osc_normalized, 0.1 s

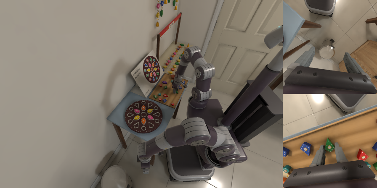R 142 -473 24, 0 -1 -100, 63 77 -1, 33. L 466 194 134, 0 0 -100, 0 100 0, 94. Base. Camera 455 405 1030, 2 -65 -76, -100 2 -5

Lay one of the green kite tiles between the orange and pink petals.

[0.005, 0.003, 0.043, 0.000, 0.000, 0.000, 0.99, 0.001, -0.002, 0.000, 0.000, 0.000, 0.000, -1.00, 0.000, 0.000, 0.000]
